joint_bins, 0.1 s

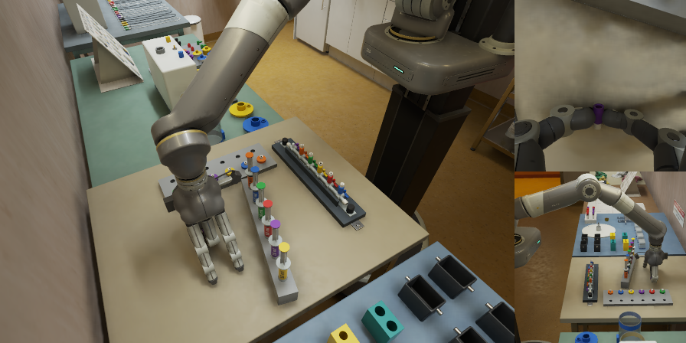R joints -16 67 2 64 -17 58 -94, 722 209 6, 0 0 -100, -12 99 0, 7, tips 0 -18 157, 30 119 161, 0 12 159, -30 119 161. Torso joints 869. Base. Camera 727 634 599, -22 -68 -70, -94 34 -4

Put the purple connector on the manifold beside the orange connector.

128 123 128 130 127 132 127 0 128 129 128 128 126 130 128 128 128 128 126 130 128 128 128 128
